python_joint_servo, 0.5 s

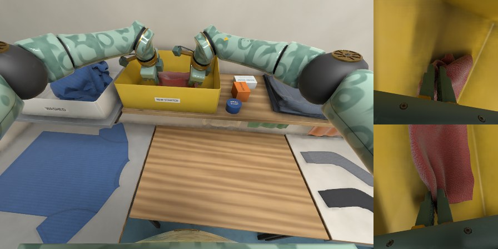R joints 93 9 -95 58 -117 69 -55, 645 -17 487, 45 23 -86, 89 -7 45, 7. L joints 97 16 -102 58 -117 74 109, 662 129 485, 44 -4 -90, 89 -8 44, 6. Torso joints 539. Base. Head 0 48. Camera 98 0 825, 67 0 -74, 0 -100 0
right.servo_j([1.629, 0.156, -1.667, 1.014, -2.050, 1.208, -0.962])
right.gripper.move(0.007)
left.servo_j([1.694, 0.286, -1.786, 1.014, -2.040, 1.296, 1.910])
left.gripper.move(0.006)
torso.move(0.539)
base.move(0.000, 0.000, 0.000)
head.move(0.000, 0.838)

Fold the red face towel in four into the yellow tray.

right.servo_j([1.634, 0.157, -1.666, 1.021, -2.036, 1.231, -0.970])
right.gripper.move(0.006)
left.servo_j([1.701, 0.286, -1.789, 1.020, -2.029, 1.324, 1.905])
left.gripper.move(0.004)
